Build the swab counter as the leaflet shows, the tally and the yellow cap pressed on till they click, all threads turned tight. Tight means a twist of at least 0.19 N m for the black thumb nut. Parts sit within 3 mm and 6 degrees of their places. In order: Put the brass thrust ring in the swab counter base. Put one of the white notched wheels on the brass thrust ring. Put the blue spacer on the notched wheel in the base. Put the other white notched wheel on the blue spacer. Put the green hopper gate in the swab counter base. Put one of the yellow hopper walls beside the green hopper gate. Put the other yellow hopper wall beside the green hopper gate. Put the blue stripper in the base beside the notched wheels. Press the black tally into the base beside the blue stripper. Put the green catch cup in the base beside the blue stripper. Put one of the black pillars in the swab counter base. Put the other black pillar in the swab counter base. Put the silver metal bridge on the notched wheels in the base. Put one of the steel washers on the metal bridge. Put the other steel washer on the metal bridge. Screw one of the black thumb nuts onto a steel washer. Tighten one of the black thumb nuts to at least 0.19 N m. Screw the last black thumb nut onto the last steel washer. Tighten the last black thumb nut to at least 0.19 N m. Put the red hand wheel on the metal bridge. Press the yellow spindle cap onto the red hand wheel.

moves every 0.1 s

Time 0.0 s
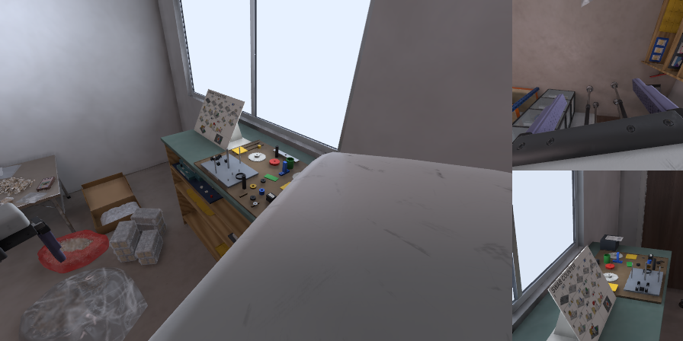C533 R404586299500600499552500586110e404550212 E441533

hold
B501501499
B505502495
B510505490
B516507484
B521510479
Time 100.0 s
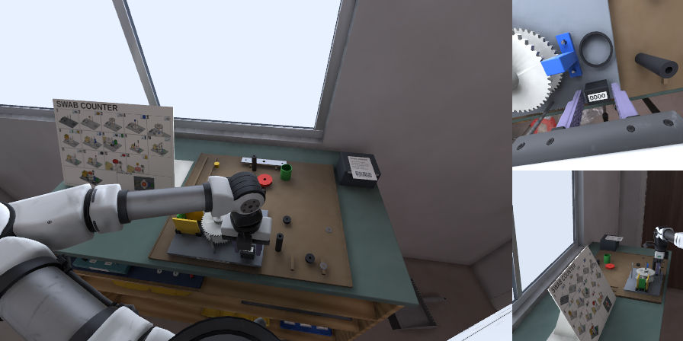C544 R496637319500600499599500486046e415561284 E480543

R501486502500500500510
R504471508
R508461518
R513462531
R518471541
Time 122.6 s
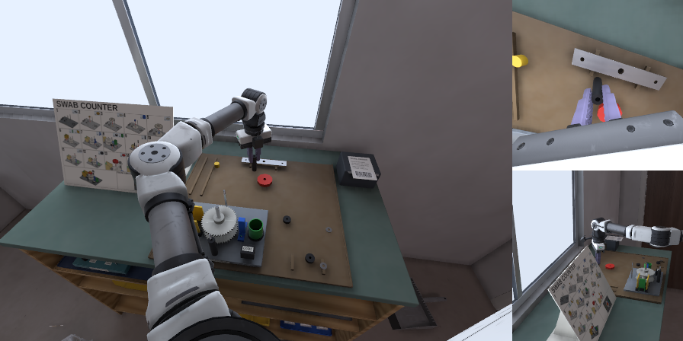C544 R500632405500600501593500538017e455569326 E480543

R500486499
R497470493
R494459485
R488457473
R485464464
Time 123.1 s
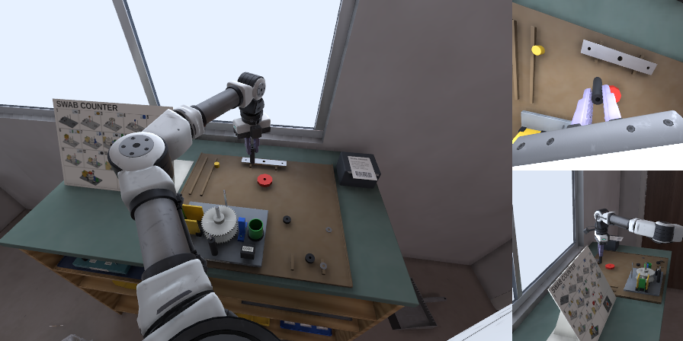C544 R497617399500600501593500538017e450561322 E480543

R481471457
R480475454
R479478452
R479481451
R479484451
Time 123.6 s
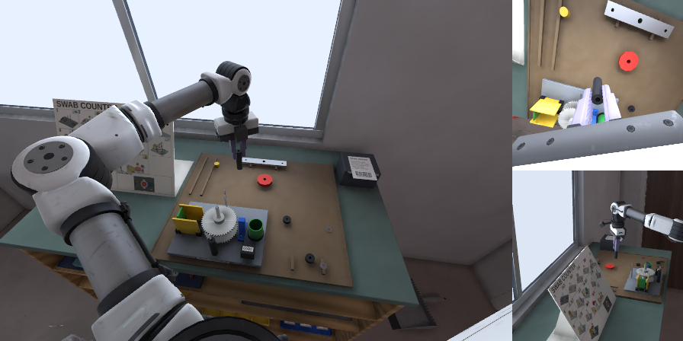C544 R488605379500600501593500538017e431552305 E480543

R479488451
R480494454
R483501460
R490507475
R496510490
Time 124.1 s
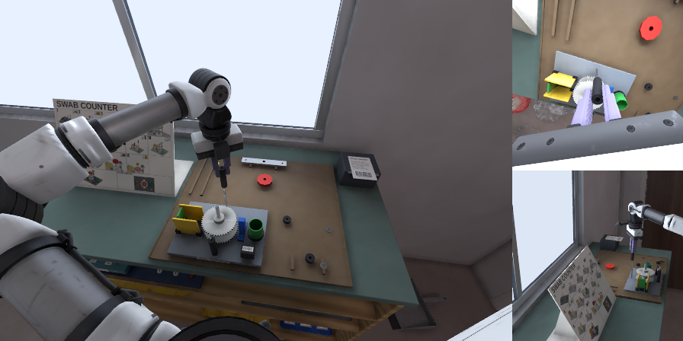C544 R479602355500600501593500538017e419551287 E480543

R499508499
hold
hold
hold
R501503501500501501500
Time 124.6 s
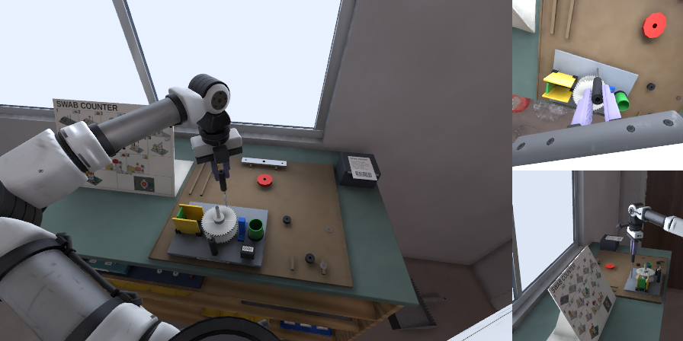C544 R478604355500600500593500538017e419552287 E480543

R501506501
R501507500
R500507500
hold
R499502500
